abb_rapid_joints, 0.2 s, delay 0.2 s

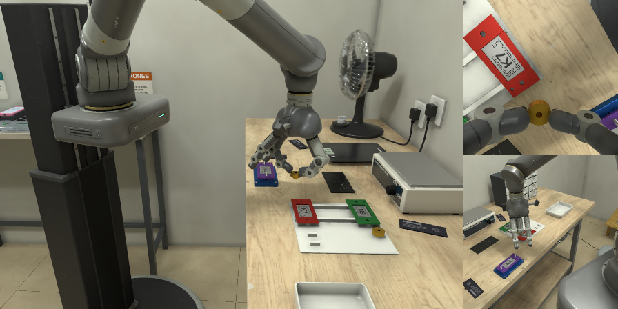R joints 41 49 61 110 -72 65 -131, 568 50 84, 1 0 -100, -94 33 -1, 18, tips 0 -23 158, 30 110 168, 0 18 161, -30 110 168. Torso joints 823. Camera 705 -758 459, -33 87 -38, 94 35 -1
MoveAbsJ [40.7,49.3,61.1,110.4,-72.0,64.6,-130.6], vmax, fine, tool0;
g_MoveTo 17.7;
Set_thumb [0.0,-23.2,158.3];
Set_index [30.3,110.3,167.6];
Set_middle [0.0,17.9,160.8];
Set_ring [-30.3,110.4,167.5];
Set_torso [822.7];

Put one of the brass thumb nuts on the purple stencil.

MoveAbsJ [40.6,48.2,67.5,121.6,-75.5,62.8,-152.0], vmax, fine, tool0;
g_MoveTo 3.2;
Set_thumb [0.0,-21.1,157.3];
Set_index [30.3,109.9,167.9];
Set_middle [0.0,14.2,159.3];
Set_ring [-30.3,110.1,167.8];
